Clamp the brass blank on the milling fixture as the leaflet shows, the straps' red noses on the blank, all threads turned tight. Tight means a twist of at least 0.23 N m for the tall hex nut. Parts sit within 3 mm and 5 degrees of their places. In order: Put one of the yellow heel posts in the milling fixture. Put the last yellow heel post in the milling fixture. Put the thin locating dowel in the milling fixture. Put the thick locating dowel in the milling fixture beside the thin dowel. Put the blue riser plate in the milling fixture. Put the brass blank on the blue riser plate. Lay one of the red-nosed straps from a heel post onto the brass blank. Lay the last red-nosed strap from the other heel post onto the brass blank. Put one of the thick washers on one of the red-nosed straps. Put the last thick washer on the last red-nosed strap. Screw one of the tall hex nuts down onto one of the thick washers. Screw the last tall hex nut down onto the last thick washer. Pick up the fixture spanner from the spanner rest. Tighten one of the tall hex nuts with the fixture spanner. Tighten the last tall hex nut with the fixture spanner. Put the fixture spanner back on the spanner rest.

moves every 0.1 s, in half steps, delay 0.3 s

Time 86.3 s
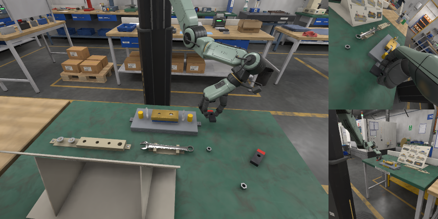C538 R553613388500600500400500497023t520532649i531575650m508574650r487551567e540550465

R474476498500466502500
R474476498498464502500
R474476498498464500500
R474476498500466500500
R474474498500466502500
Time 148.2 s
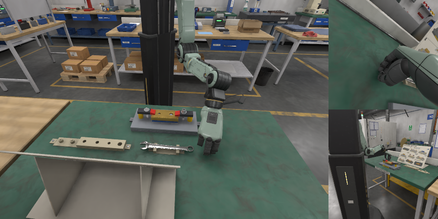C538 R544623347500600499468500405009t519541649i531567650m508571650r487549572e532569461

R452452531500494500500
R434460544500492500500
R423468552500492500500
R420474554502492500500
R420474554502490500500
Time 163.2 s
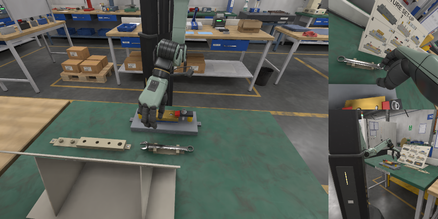C538 R491602365500600501449501414038t520528649i531585650m508585650r487548580e519572472

R519520457498468498500
R516524462498472500500
R512530476498482500500
R508532489498490500500
R503520496
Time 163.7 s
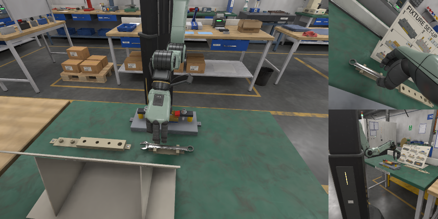C538 R498608350500600501483501402038t520528649i531585650m508585650r487548580e517569463

hold
hold
hold
R500508500t500504500i500495500m500496500
R500520502t500505500i500493500m500494500
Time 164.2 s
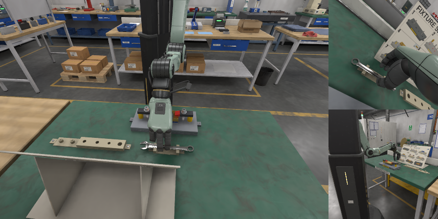C538 R499613348500600500490500401038t520528649i531585650m508585650r487548580e516569461

R500528502t500505500
R500532502t500505500i500493500m500494500
R500528502t500504500i500493500m500494500
R500522502t500504500i500493500m500494500
R502512500t500504500i500493500m500494500
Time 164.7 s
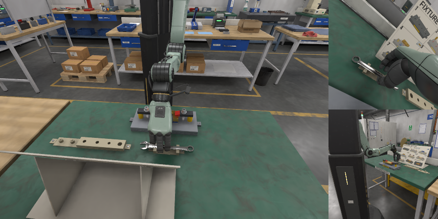C538 R499616348500600500489500401028t520532649i531579650m508580650r487548580e517569462

Rt500505500i500498500m500494500
Rt499500500i500500499m500494500
Rt500506498i499494498m500497498r500500499
Rt502519494i498488496m499492495r500500497
Rt503531489i497483495m499488493r500500496
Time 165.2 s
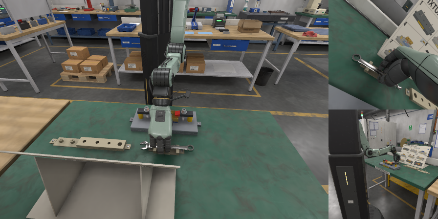C538 R499621348500600500489500401015t520537649i531571651m508572651r487548580e517569463

Rt504533487i497483494m499486493
Rt504533487i497483493m499486493r500500496
Ri497482493m499485493
Rr500500497
Rr500501497
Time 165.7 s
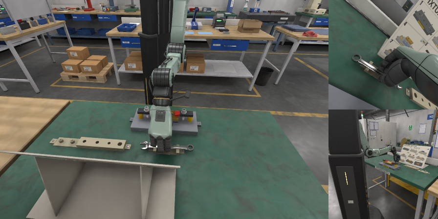C538 R499621348500600500489500401011t519539648i531569650m508570649r487548576e517569463

hold
Rr500501497
hold
R500498500r500501497
R500484500
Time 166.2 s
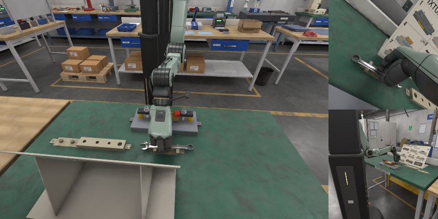C538 R499621348500600500489500401011t519539649i532568650m509570650r487549571e517569463

R499466504500502498500
R502448523501510496500t505533487r500501499
R507434546499520496500
R514434565499528496500
R516442578499534494500
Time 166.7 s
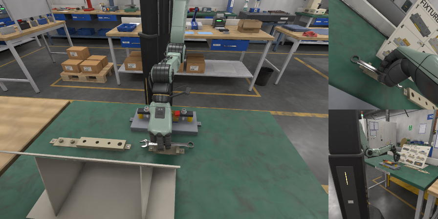C538 R499616349501600500488500401011t519539649i532568650m509570650r487551568e517569463

R515450580499536492500
R514456577499534492500
R511478567499530494500
R510502552501524496500
R507522532501514496500
